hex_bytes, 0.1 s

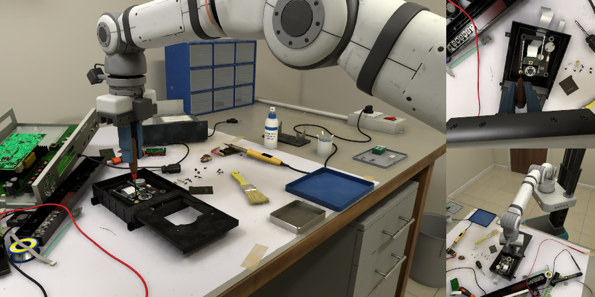R -175 240 642, 0 100 1, 48 -1 88, 15. Camera 363, 0 33 94, 100 -1 0

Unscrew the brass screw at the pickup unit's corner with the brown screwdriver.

7FB7FA7F57FE80C538F29
